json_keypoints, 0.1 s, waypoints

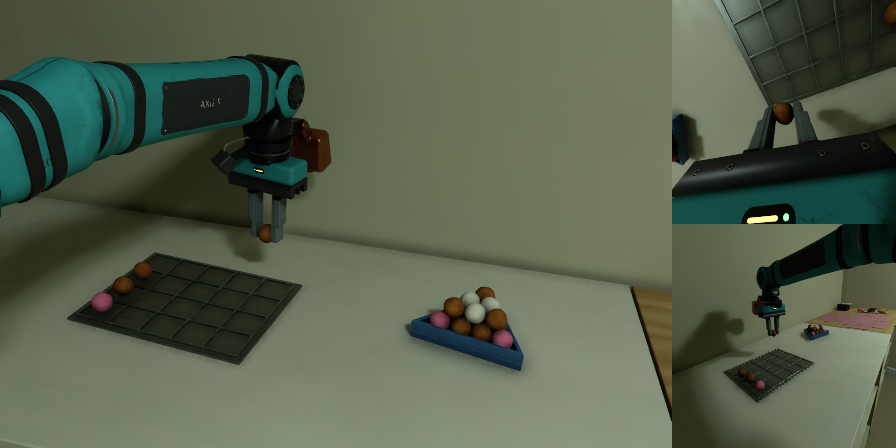R 886 152 109, 0 1 -100, -12 99 1, 26. Camera 166 -444 558, 76 49 -42, 56 -83 5
{"arm": {"points": [886.2, 150.7, 228.9, 888.6, 128.9, 108.7, 883.2, 174.4, 109.1]}}

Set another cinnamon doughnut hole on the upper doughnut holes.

{"arm": {"points": [910.4, 50.4, 229.7, 913.4, 28.5, 109.7, 908.1, 73.3, 109.8]}}
